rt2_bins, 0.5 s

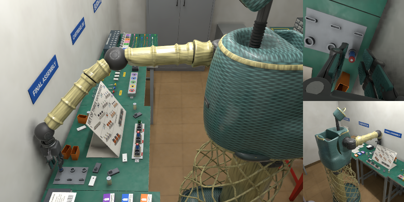R 940 -47 87, -1 0 -100, 99 -12 -1, 34. Base. Camera 535 809 1104, -9 -79 -60, -99 11 0

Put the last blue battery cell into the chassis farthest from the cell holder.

0 128 129 118 128 128 128 178 128 128 128
